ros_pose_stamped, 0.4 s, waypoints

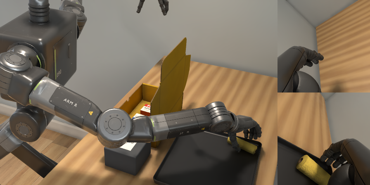R 724 -21 30, 34 8 -94, 48 84 24, 52, tips 15 14 124, 21 81 126, 4 80 125, -13 81 121, -28 83 110. L 316 465 302, 0 0 -100, -100 0 0, 96, tips 15 12 123, 21 -106 124, 4 -106 125, -13 -107 122, -28 -104 102. Base. Camera 563 -978 753, -18 84 -51, 98 21 1
right_pose: {position: {x: 0.7241, y: -0.0215, z: 0.0297}, orientation: {x: 0.266, y: 0.948, z: 0.085, w: 0.155}}
right_gripper: {position: 0.0520}
right_thumb: {thumb_x: 0.0149, thumb_y: 0.0136, thumb_z: 0.1244}
right_index: {index_x: 0.0213, index_y: 0.0806, index_z: 0.1258}
right_middle: {middle_x: 0.0041, middle_y: 0.0805, middle_z: 0.1249}
right_ring: {ring_x: -0.0128, ring_y: 0.0815, ring_z: 0.1214}
right_little: {little_x: -0.0276, little_y: 0.0833, little_z: 0.1095}
left_pose: {position: {x: 0.3159, y: 0.4650, z: 0.3018}, orientation: {x: 0.707, y: -0.707, z: 0.002, w: 0.000}}
left_gripper: {position: 0.0960}
left_thumb: {thumb_x: 0.0150, thumb_y: 0.0120, thumb_z: 0.1231}
left_index: {index_x: 0.0211, index_y: -0.1057, index_z: 0.1242}
left_middle: {middle_x: 0.0040, middle_y: -0.1062, middle_z: 0.1253}
left_ring: {ring_x: -0.0126, ring_y: -0.1069, ring_z: 0.1215}
left_little: {little_x: -0.0282, little_y: -0.1044, little_z: 0.1022}
base: {forward: 0.0000, left: 0.0000, turn_left: 0.000}

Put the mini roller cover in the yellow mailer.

right_pose: {position: {x: 0.7242, y: -0.0217, z: 0.0298}, orientation: {x: 0.266, y: 0.948, z: 0.085, w: 0.154}}
right_gripper: {position: 0.0396}
right_thumb: {thumb_x: 0.0150, thumb_y: 0.0198, thumb_z: 0.1244}
right_index: {index_x: 0.0213, index_y: 0.0728, index_z: 0.1250}
right_middle: {middle_x: 0.0041, middle_y: 0.0737, middle_z: 0.1249}
right_ring: {ring_x: -0.0128, ring_y: 0.0739, ring_z: 0.1214}
right_little: {little_x: -0.0276, little_y: 0.0793, little_z: 0.1095}
left_pose: {position: {x: 0.3159, y: 0.4648, z: 0.3018}, orientation: {x: 0.707, y: -0.707, z: 0.002, w: 0.000}}
base: {forward: -0.0002, left: -0.0001, turn_left: 0.000}
